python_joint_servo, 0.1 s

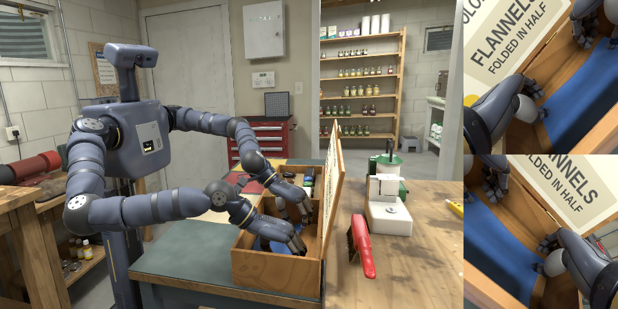R joints 55 44 -52 80 -128 49 -168, 701 -272 15, 21 2 -98, 93 29 20, 27, tips 15 25 125, 21 67 126, 4 68 125, -12 66 121, -28 70 109. L joints 83 0 -98 62 40 -58 69, 690 -91 18, 21 2 -98, -96 20 -20, 27, tips 15 -26 124, 21 -68 125, 4 -67 125, -12 -66 122, -28 -69 109. Torso joints 670. Base. Camera 854 -855 432, -41 88 -25, 91 41 -7
right.servo_j([0.966, 0.761, -0.914, 1.393, -2.235, 0.856, -2.927])
right.gripper.move(0.027)
right.move_thumb(0.015, 0.025, 0.125)
right.move_index(0.021, 0.067, 0.126)
right.move_middle(0.004, 0.068, 0.125)
right.move_ring(-0.012, 0.066, 0.121)
right.move_little(-0.028, 0.070, 0.109)
left.servo_j([1.442, -0.004, -1.708, 1.089, 0.694, -1.007, 1.206])
left.gripper.move(0.027)
left.move_thumb(0.015, -0.026, 0.124)
left.move_index(0.021, -0.068, 0.125)
left.move_middle(0.004, -0.067, 0.125)
left.move_ring(-0.012, -0.066, 0.122)
left.move_little(-0.028, -0.069, 0.109)
torso.move(0.670)
base.move(0.000, 0.000, 0.000)

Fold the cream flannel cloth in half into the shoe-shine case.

right.servo_j([0.971, 0.763, -0.924, 1.392, -2.232, 0.850, -2.923])
right.move_thumb(0.015, 0.026, 0.125)
right.move_middle(0.004, 0.067, 0.125)
right.move_ring(-0.012, 0.068, 0.122)
left.servo_j([1.441, -0.004, -1.708, 1.087, 0.693, -1.004, 1.206])
left.move_thumb(0.014, -0.025, 0.125)
left.move_index(0.021, -0.069, 0.125)
left.move_middle(0.005, -0.068, 0.124)
left.move_ring(-0.012, -0.067, 0.122)
left.move_little(-0.027, -0.070, 0.109)
